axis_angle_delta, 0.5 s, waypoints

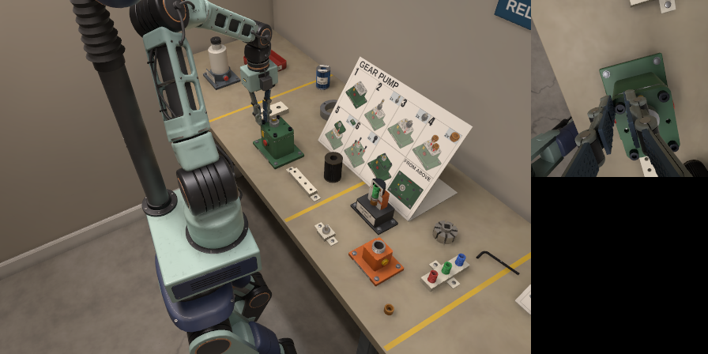R 296 390 983, -1 1 -100, 99 13 0, 16. Base. Camera -48 -648 1805, 22 67 -71, 93 -37 -6

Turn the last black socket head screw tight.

position: -0.3 -0.1 0.0; rotation: 0.00 -0.02 1.00 24.3; gripper: 1.8
base: 0.0 0.0 0.0
